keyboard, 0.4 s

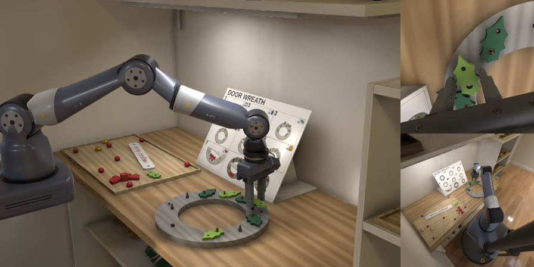R 140 608 1282, 0 100 0, -70 0 -72, 39. Base. Camera 1460, -1 30 95, 100 3 0

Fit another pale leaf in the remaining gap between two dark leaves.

> f8 x10
